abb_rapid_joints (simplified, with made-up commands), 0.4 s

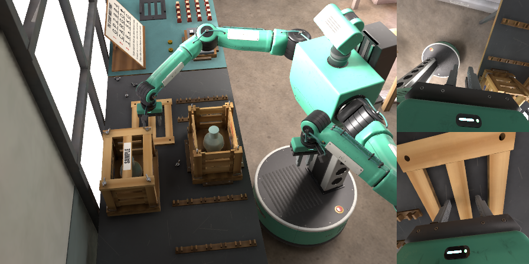R joints 94 29 -113 57 -76 75 -49, 762 -294 14, -1 0 -100, 96 -27 0, 61. L joints 132 71 -100 135 120 -101 -39, 353 299 271, 1 0 -100, 96 -26 1, 24. Torso joints 542. Base. Camera 980 956 1472, -21 -60 -77, -93 36 -2
T_ROB_R: MoveAbsJ [94.0,29.3,-112.8,57.4,-75.5,74.7,-48.7], v10, fine, tool0;
T_ROB_R: g_MoveTo 60.7;
T_ROB_L: MoveAbsJ [131.6,70.9,-99.6,135.1,120.0,-100.9,-39.3], v10, fine, tool0;
T_ROB_L: g_MoveTo 23.8;
Set_torso [541.8];
Set_base [0.0,0.0,0.0];

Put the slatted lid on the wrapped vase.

T_ROB_R: MoveAbsJ [93.9,29.1,-112.8,57.2,-75.5,74.8,-48.8], v10, fine, tool0;
T_ROB_R: g_MoveTo 20.7;
Set_base [-0.1,0.1,0.0];
